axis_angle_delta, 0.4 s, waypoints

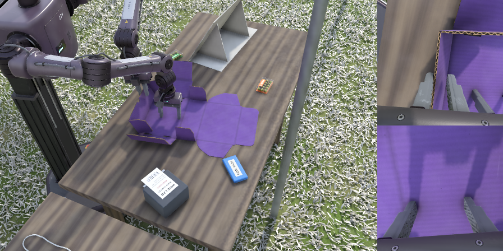R 537 -22 15, 0 0 -100, -100 2 0, 69. L 406 44 72, 12 0 -99, 99 -2 12, 19. Base. Camera 892 -1108 1156, -17 66 -73, 98 19 -6

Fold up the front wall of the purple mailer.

right position: -0.2 -0.1 -1.5; rotation: -0.38 -0.08 0.92 0.3; gripper: 7.0
left position: 1.4 0.0 -1.3; rotation: 0.01 1.00 0.04 7.3; gripper: 1.4
